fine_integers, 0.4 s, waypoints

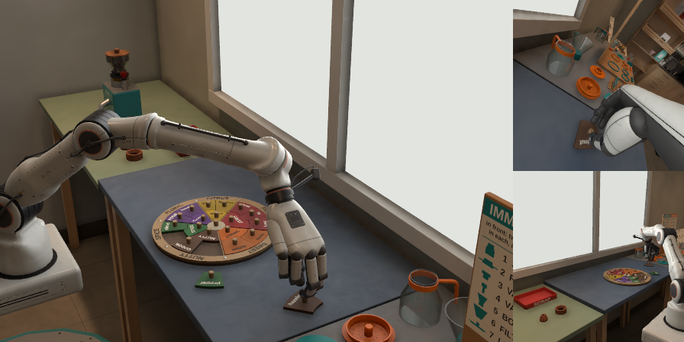R 563 -618 836, 1 0 -100, -9 -100 0, 17, tips 21 47 176, 34 86 178, 9 86 178, -14 57 94, -30 55 85. Base. Camera -122 -1614 1696, 44 78 -43, 87 -50 -1
56328,-61781,83609,-31347,1346,-106,1741,2122,4725,17619,3358,8572,17804,857,8619,17758,-1389,5664,9392,-3011,5512,8468,0,0,0

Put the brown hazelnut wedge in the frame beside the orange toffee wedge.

56374,-61884,81919,-31369,1356,-86,1730,2113,4736,17618,3332,8583,17799,933,8557,17725,-1395,5659,9427,-2975,5502,8474,1,-5,0
